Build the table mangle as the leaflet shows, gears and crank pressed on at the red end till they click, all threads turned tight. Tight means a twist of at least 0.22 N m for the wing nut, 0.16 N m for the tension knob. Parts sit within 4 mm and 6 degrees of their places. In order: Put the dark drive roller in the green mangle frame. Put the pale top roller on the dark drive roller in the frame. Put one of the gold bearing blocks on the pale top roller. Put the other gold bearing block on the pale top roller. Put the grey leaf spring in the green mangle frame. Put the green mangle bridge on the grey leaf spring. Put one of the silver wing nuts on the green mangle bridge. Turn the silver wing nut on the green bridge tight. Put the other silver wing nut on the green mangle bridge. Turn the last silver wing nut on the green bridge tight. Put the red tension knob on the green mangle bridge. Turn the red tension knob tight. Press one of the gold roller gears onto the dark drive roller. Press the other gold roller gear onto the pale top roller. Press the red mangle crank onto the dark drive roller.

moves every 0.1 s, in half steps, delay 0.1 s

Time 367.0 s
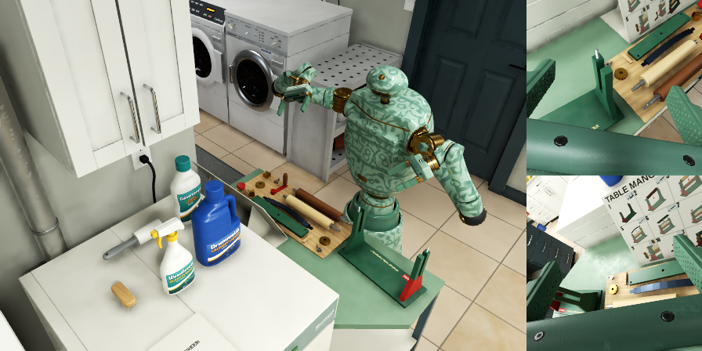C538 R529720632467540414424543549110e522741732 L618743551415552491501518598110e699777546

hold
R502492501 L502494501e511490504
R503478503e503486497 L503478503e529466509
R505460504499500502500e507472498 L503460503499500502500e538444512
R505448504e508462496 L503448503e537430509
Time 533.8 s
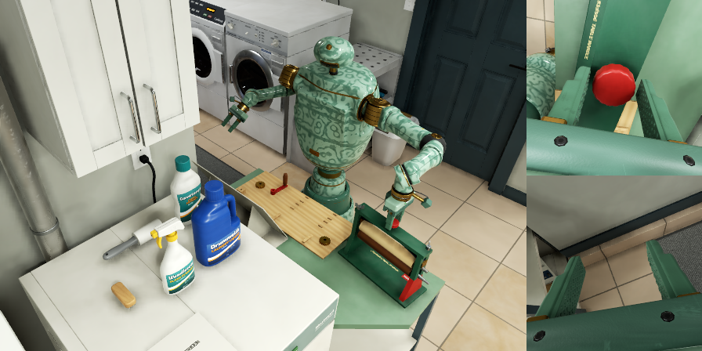C538 R450810746436565458445500583062e553767792 L614763516499600500426499432047e656721575

L500500500500502500460
L500500500500500500490
L500500500500506500490
L500500500500542500490
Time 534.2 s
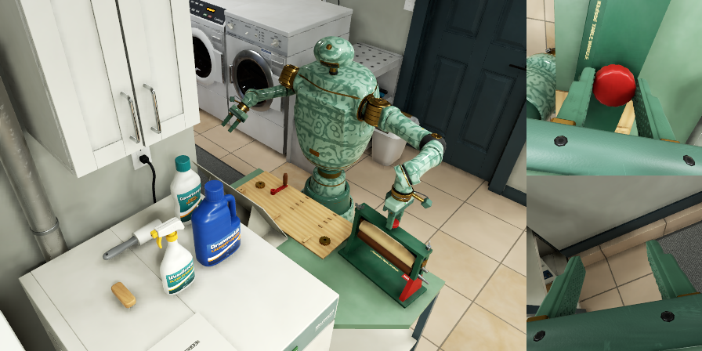C538 R450810746436565458445500583062e553767792 L614763516499600500426499433038e656721575

L500500500500582500500
L500500500500602500500
L500500500500604500500
L500500500500604500500
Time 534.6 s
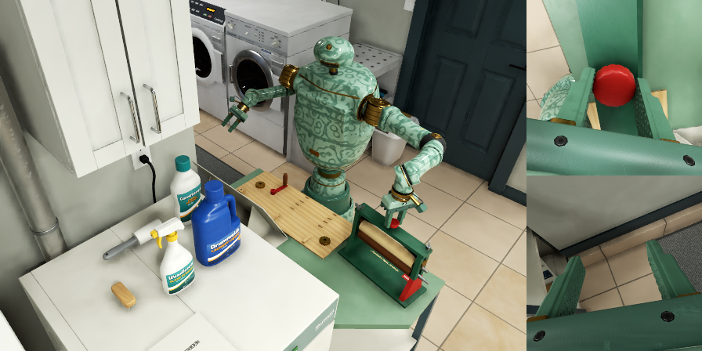C538 R450810746436565458445500583062e553767792 L614763516499600500401499484038e656720575

L500500500500606500500
L500500500499606502500
L500500500499606502500
L502500501499604502500
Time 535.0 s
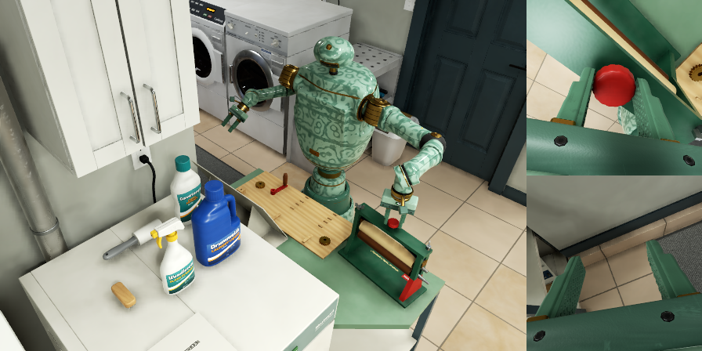C538 R450810746436565458445500583062e553767792 L614764516499600500417499556038e656720575

L502500501499604502500
L502500501499606502500
L502500501500606500500e502490501
L502500501500604500500
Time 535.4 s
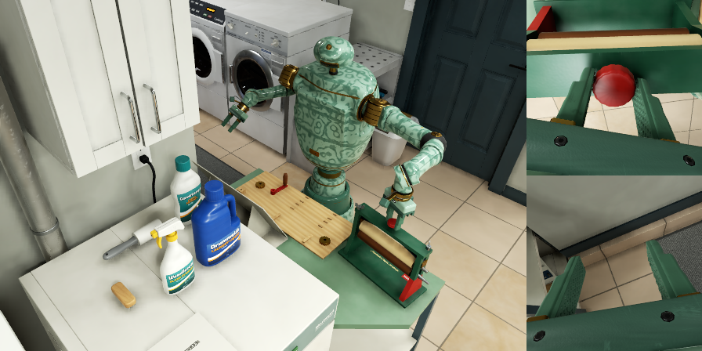C538 R450810746436565458445500583062e553766792 L614764516499600500479500598038e656719575

L502500501500604500500
L502500501500606500500
L502500501500606500500
L503500499500606500500
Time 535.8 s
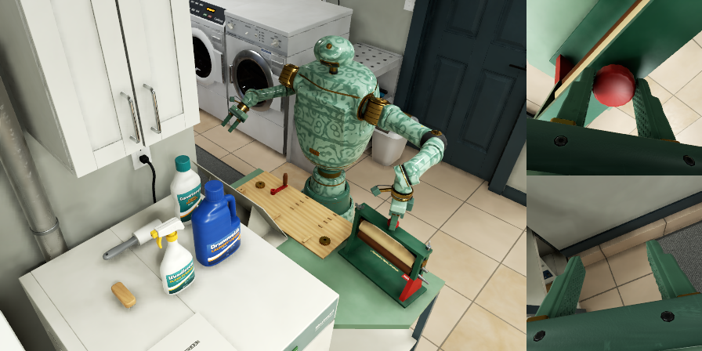C538 R450810746436565458445500583062e553766792 L614764516499600500552500586038e656718575

L503500499500602500500
L501500498499584502500
L501500498499560502500
L501500498497534501500
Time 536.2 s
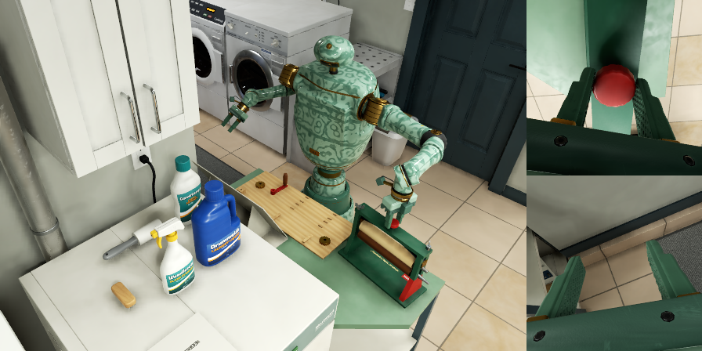C538 R450810746436565458445500583062e553766792 L614764517499600501593500536038e656717575

hold
hold
L501500498499500502510
L501500498499498502509
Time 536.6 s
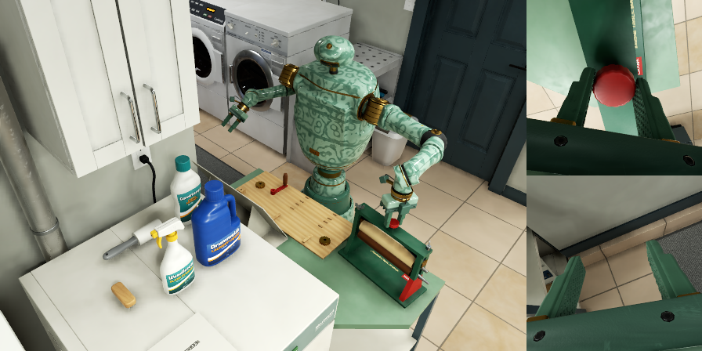C538 R450810746436565458445500583062e553766792 L614764516499600500596500526039e656717575

hold
L499498502500500500500
L499498502500494500500
L500498500500458500500
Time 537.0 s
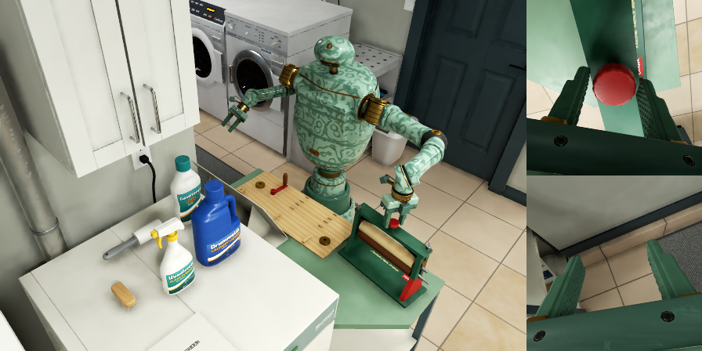C538 R450810746436565458445500583062e553766792 L614764516499600500596501527047e656717575

L502500501500418500500
L502500501500398500500
L500498500500396500500
L500500500501396498500
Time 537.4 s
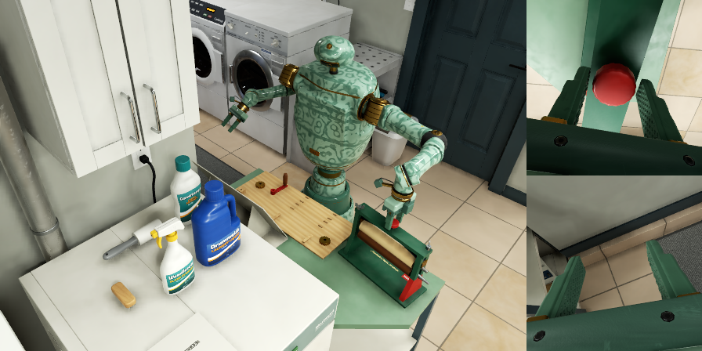C538 R450810746436565458445500583062e553766792 L614764516499600500566501575047e656718575

L500500500501394498500
L499500502500394500500
Re499500502 L499498502500394500500e502498501
L500498500500394500500
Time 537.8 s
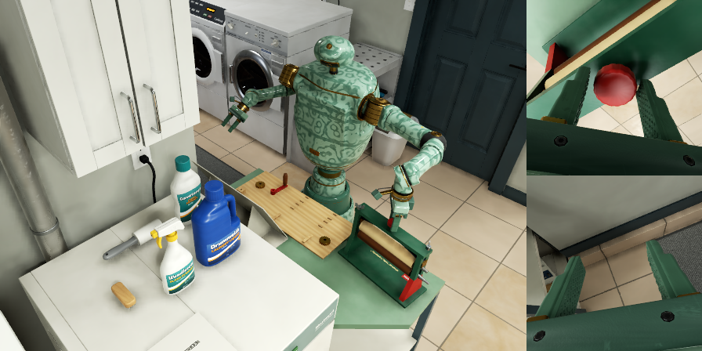C538 R450810746436565458445500583062e553766792 L614764516499600500496500600047e656719575

L500498500500396500500
L500500500500396500500
L502500501500394500500
L500500500500394500500
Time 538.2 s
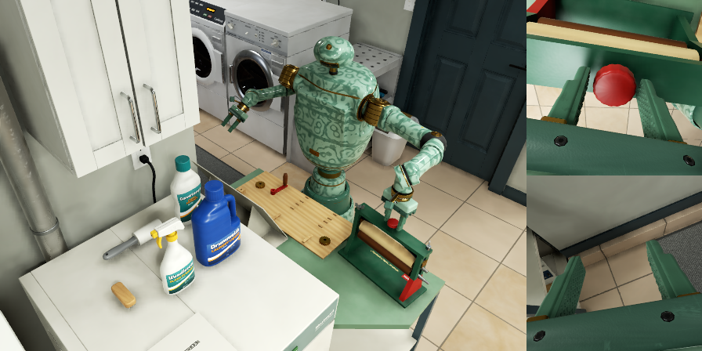C538 R450810746436565458445500583062e553766793 L614764516499600500429499570047e656719575

L500500500501394498500
L500498500501396498500
L499498502500396500500
L499500502500394500500
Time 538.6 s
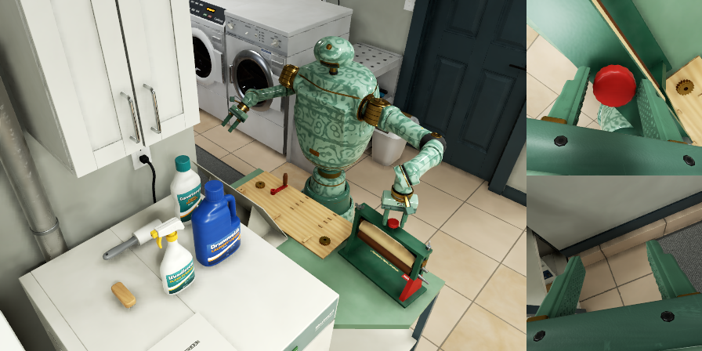C538 R450810746436565458445500583062e553766793 L614764516499600500400499502047e656720575

L502500501500398500500
L500500500500416500500
L500500500500438500500
L500500500500466500500
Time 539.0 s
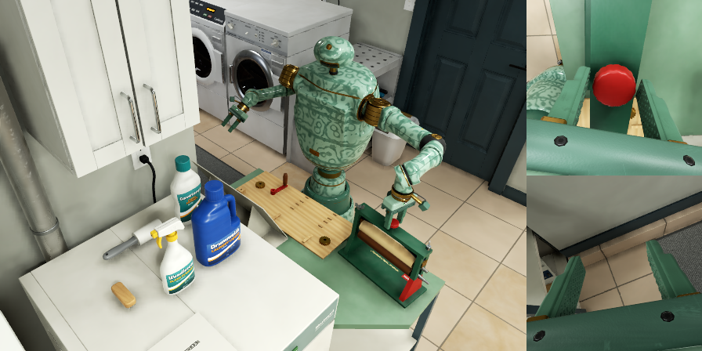C538 R450810746436565458445500583062e553766793 L614764516499600500420499440047e656722575

hold
hold
L499498502500502500460
L499498502500500500460
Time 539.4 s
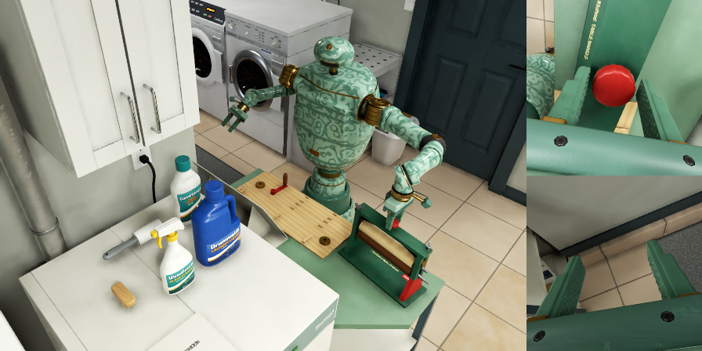C538 R450810746436565458445500583062e553766793 L614764516499600500427499432043e656722575

L500498500500500500490
L500498500500500500490
L500498500500508500490
L500498500500542500500
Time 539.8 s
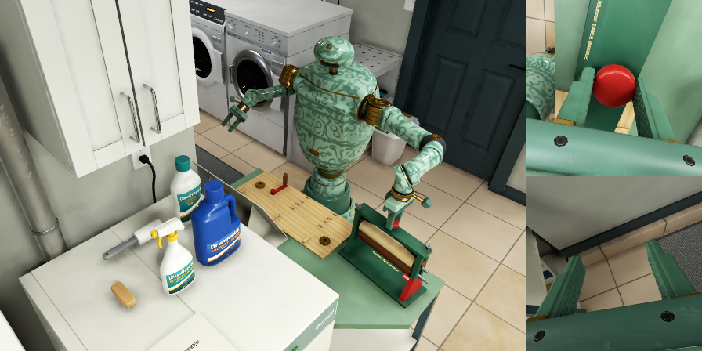C538 R450810746436565458445500583062e553766793 L614764516499600500426499432038e656722575

L500498500500580500500
L500500500500602500500e502490501
L500500500500606500500
L500498500500606500500
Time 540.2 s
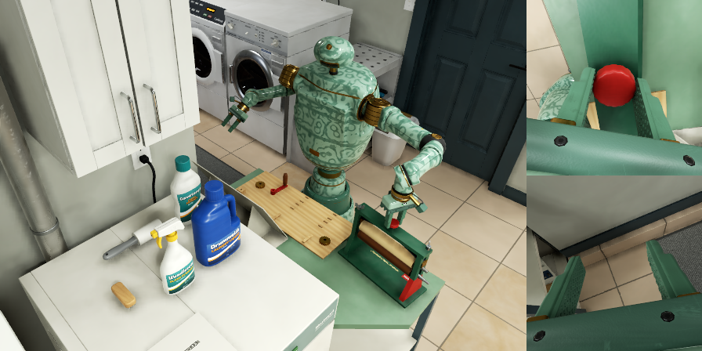C538 R450810746436565458445500583062e553766793 L614764516499600500401499483038e656720575

L500498500500604500500
L500498500499604502500
L500498500499606502500
L500500500499606502500
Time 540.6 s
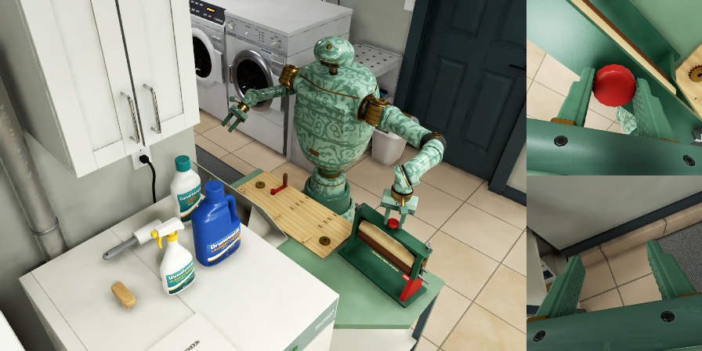C538 R450810746436565458445500583062e553766793 L614764516499600500417499555038e656719575

L502500501499604502500
L502500501499604502500
L502500501500606500500
L502500501500606500500
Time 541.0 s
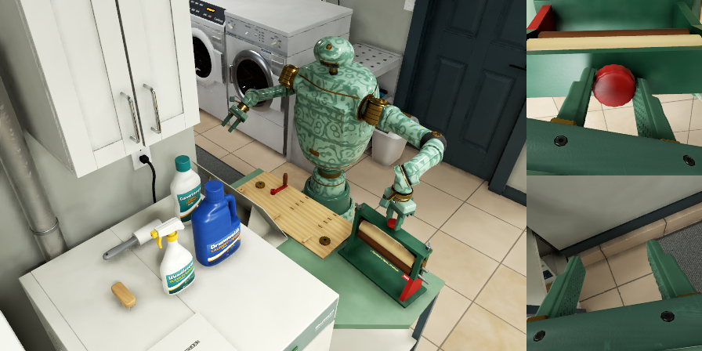C538 R450810746436565458445500583062e553766793 L614764516499600500478500597038e656719575

L502500501500604500500
L502500501500604500500
L500500500499606502500
Re500500500 L500500500499606502500e499488502
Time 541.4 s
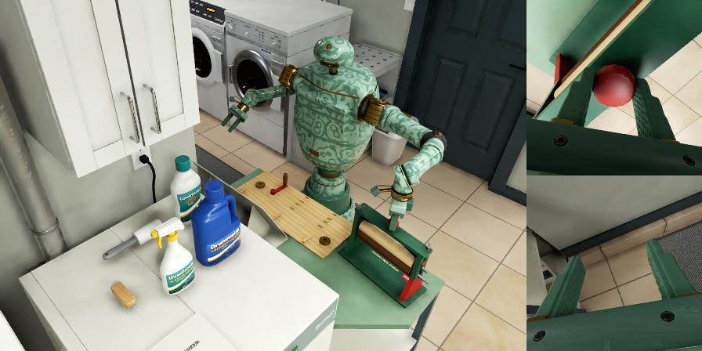C538 R450810746436565458445500583062e553766793 L614764516499600500551500586038e656718575

L501500498500602500500
L503500499500584500500
L503498499499562502500
L503498499500534500500
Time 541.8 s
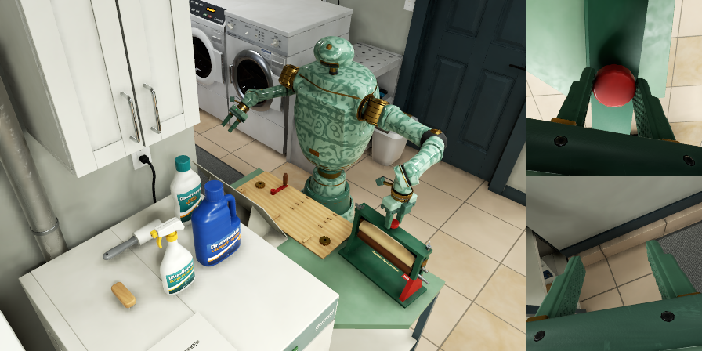C538 R450810746436565458445500583062e553766793 L614764516499600500591501542038e656717575

hold
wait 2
L500500500500500500500
hold
hold
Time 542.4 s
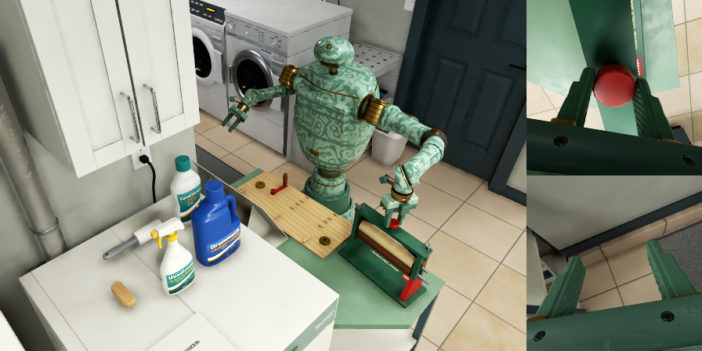C538 R450810746436565458445500583062e553766793 L614764516499600501596500527038e656716575

hold
L502500501500500500510
L502500501500500500509
hold
hold
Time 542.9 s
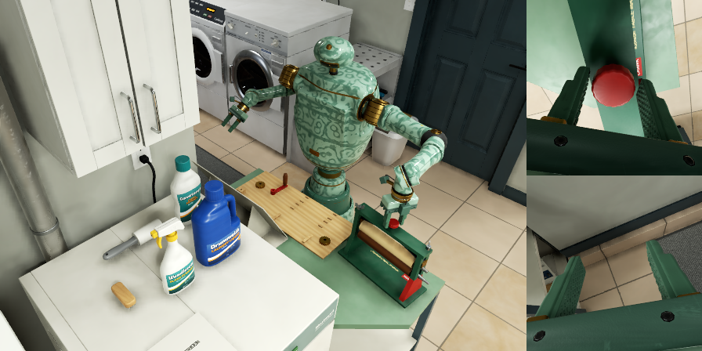C538 R450810746436565458445500583062e553766793 L614764516499600501596500527047e656717575

L500498500500482500500
L500498500498444499500
L500498500498410499500
L500500500500396500500
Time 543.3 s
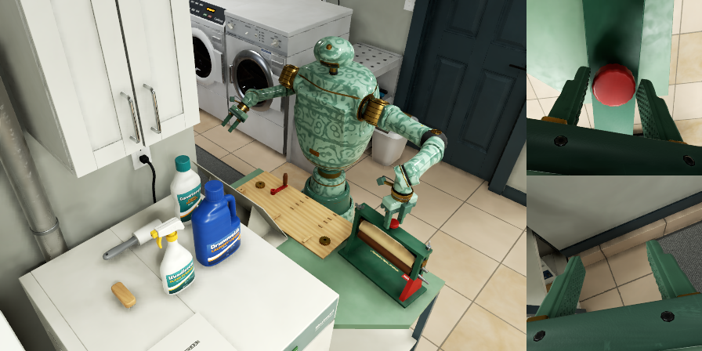C538 R450810746436565458445500583062e553766793 L614764516499600500586500551047e656717575

L500500500500396500500
L500500500500396500500
L500498500500394500500
L500498500500394500500
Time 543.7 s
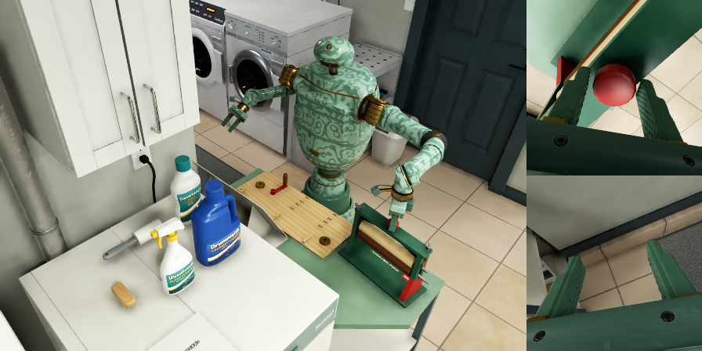C538 R450810746436565458445500583062e553766793 L614764516499600500519500598047e656718575

L500498500500396500500
L500500500500396500500
L500500500500394500500
L499500502501394498500
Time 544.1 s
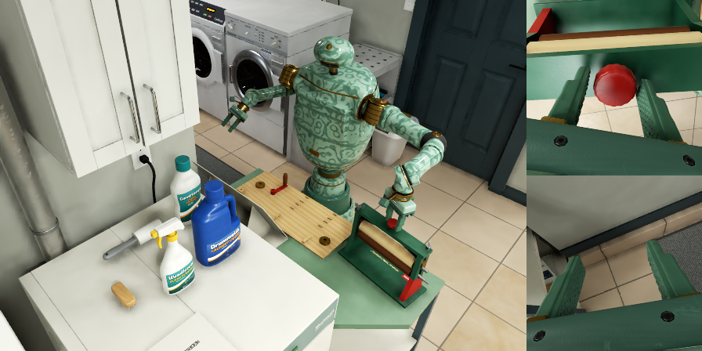C538 R450810746436565458445500583062e553766793 L614764516499600500446500584047e656719575

L499498502501396498500
L500498500500396500500
L502500501500394500500
L502500501500394500500e503496499
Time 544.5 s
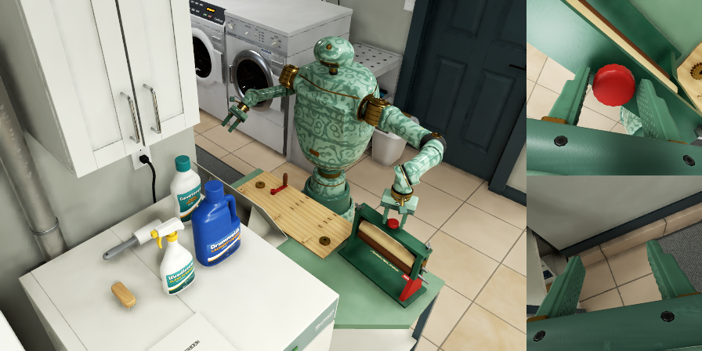C538 R450810746436565458445500583062e553766793 L614764516499600500403499524047e656720575

L500500500500396500500
L500498500500396500500
L500500500501402498500
L500500500500422500500
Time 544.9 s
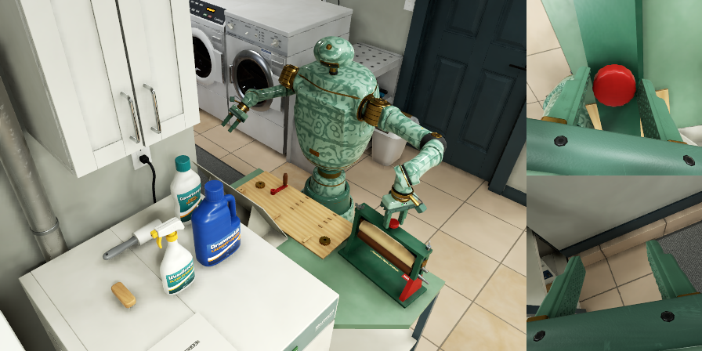C538 R450810746436565458445500583062e553766793 L614764516499600500412499452047e656720575

L500500500500448500500
L501500503500474500500
L499498502
L500498500
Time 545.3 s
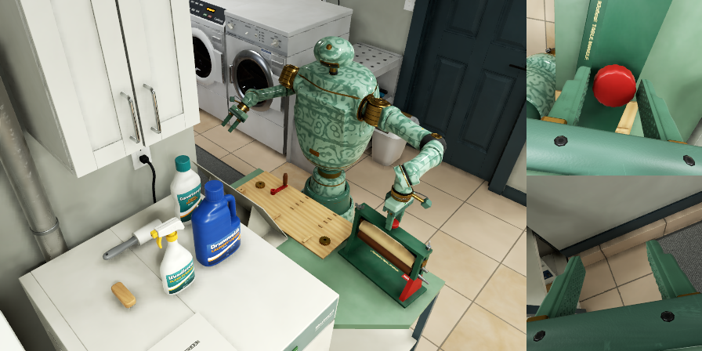C538 R450810746436565458445500583062e553766793 L614764516499600500427499432047e656721575

L500498500500502500460
L500500500500500500460
L500500500500500500490
L500500500500500500490
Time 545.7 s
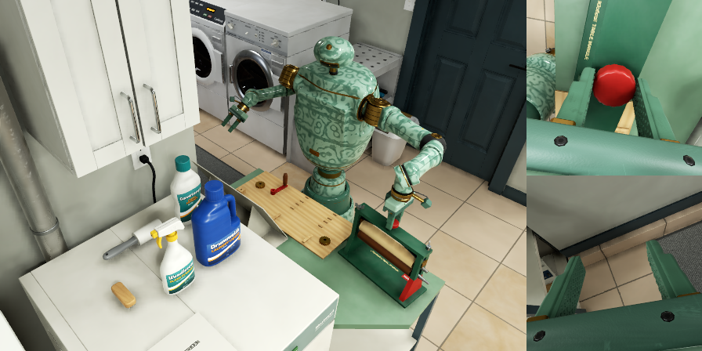C538 R450810746436565458445500583062e553766793 L614764516499600500426499432038e656721575

L500500500500516500490
L500500500500556500500
L500500500500592500500
L500500500500608500500
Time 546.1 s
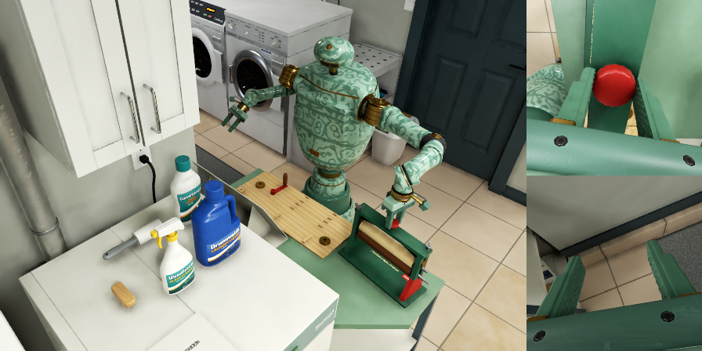C538 R450810746436565458445500583062e553766793 L614764516499600500407499462038e656720575

L500500500500610500500
L500500500499610502500
L502500501499610502500
L502500501499610502500
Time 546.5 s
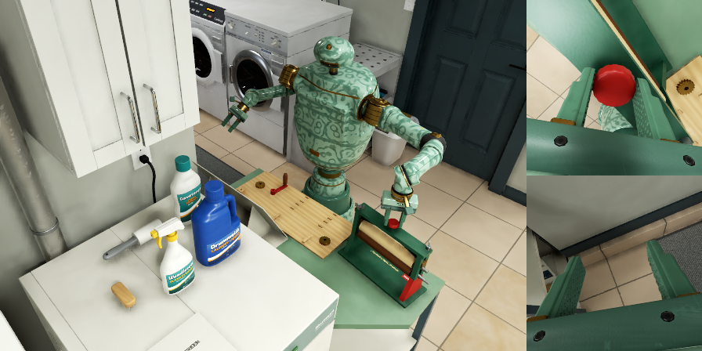C538 R450810746436565458445500583062e553766793 L614764516499600500408499540038e656720575

L502500501499610502500
L502500501499610502500
L502500501500610500500
L502500501500610500500
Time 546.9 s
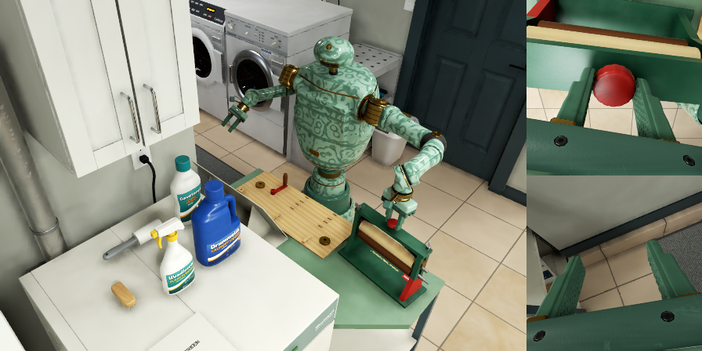C538 R450810746436565458445500583062e553766793 L614764516499600500464500593038e656719575

L502500501500608500500
Re500500500 L502500501500608500500e500488500
L502500501500610500500
L502500501500610500500
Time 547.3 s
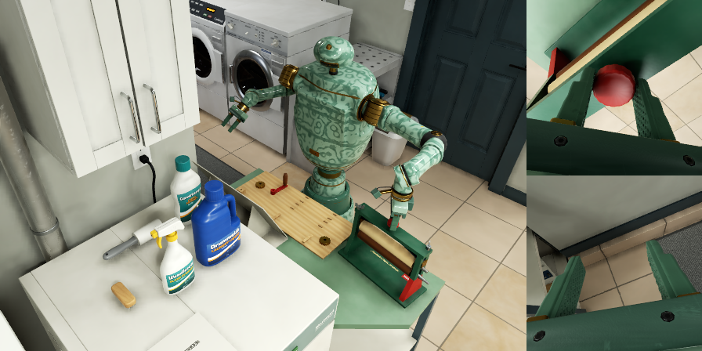C538 R450810746436565458445500583062e553766793 L614764516499600500541501591038e656718575

L503500499500602500500
L503500499500582500500
L503500499500556500500
L503500499500528500500
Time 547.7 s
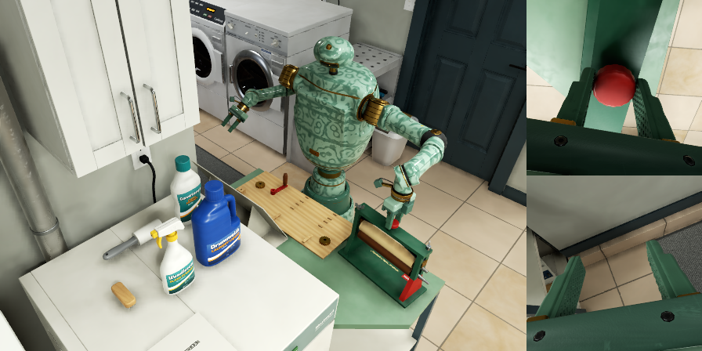C538 R450810746436565458445500583062e553766793 L614764516499600500585501553038e656717575

hold
hold
L503500499498500499514
hold
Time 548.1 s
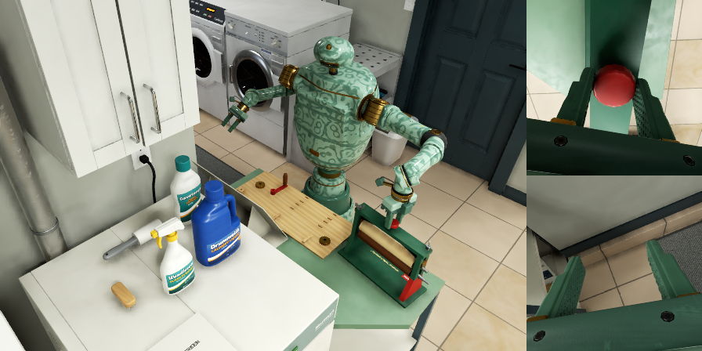C538 R450810746436565458445500583062e553766793 L614764516499600501586501550038e656717575

hold
hold
L497498501
L497490501
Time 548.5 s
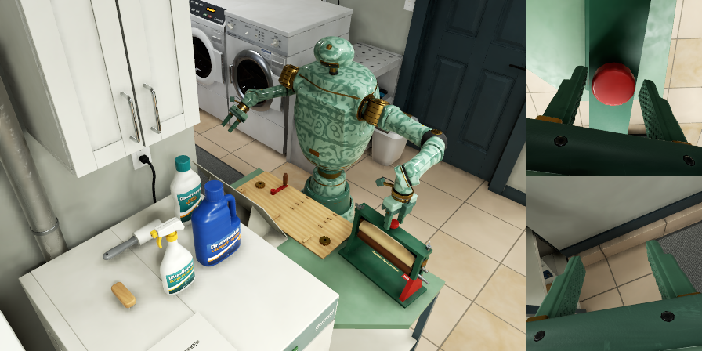C538 R450810746436565458445500583062e553766793 L614764516499600500587501550052e656717575

L497480501
L487466502499496502500
L469456505499490504500
L443450509498482508500
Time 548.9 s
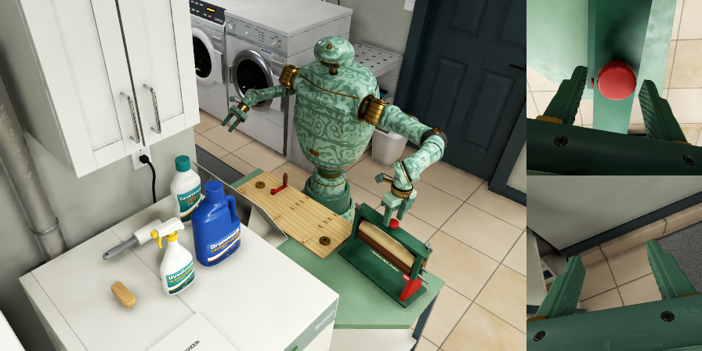C538 R450810746436565458445500583062e553766793 L611758517498600499585502553052e655715575

L418448514498474512508
L398452519497468516500
L383456520495464517500
L378462521495462517500
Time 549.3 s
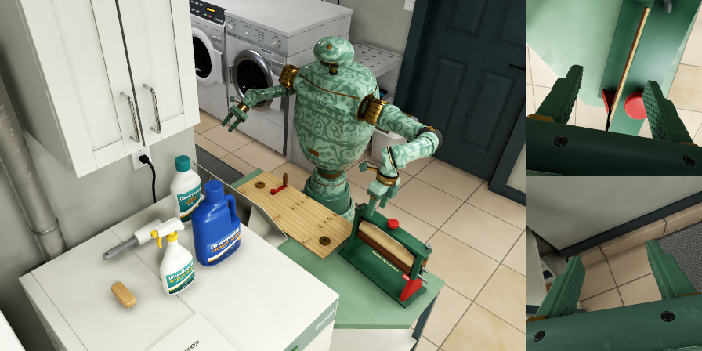C538 R450810746436565458445500583062e553766793 L591748520489599495571512570060e647712572

L380468523496462520500
L389488533497462522500
L401510543499464525500
L416536556501466530500
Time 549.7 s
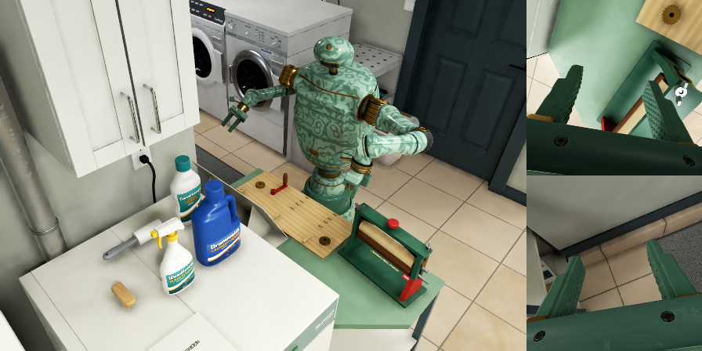C538 R450810746436565458445500583062e553766793 L568745527477597489547521586060e640713570

L427558565504468533500
L438576573508470536500
L441584574510470536500
L450592568508470536500e534546511
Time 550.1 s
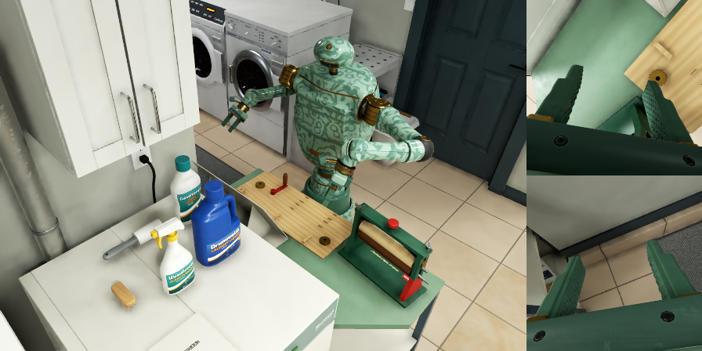C538 R450810746436565458445500583062e553766793 L554759540458589485521526594060e645723570

L455598557507472538500e534542513
L465606546506474542500
L472610535503474543500
L485610527503474543500
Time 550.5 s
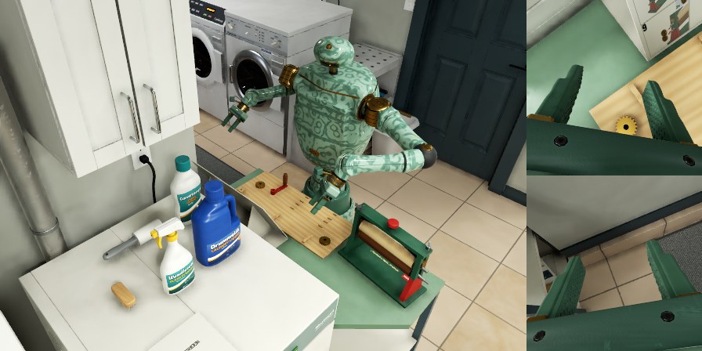C538 R450810746436565458445500583062e553766793 L546778549441578479497524597060e649730572

L497606522504474541500
L509578518505480531500
L517544512505488518500
L522524505503492511500
